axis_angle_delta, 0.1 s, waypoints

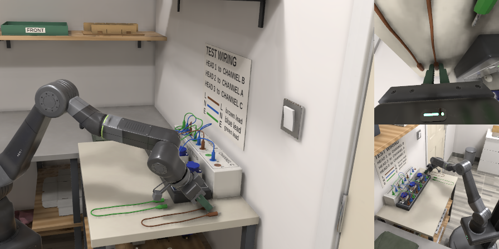R 426 -647 16, 56 -33 -76, 50 87 -1, 12. Base. Camera -481 -1269 636, 75 59 -31, 63 -78 4

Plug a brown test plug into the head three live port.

position: 0.0 0.0 0.0; rotation: 0.11 -0.96 0.25 0.9; gripper: 0.0
base: 0.1 -0.1 0.0
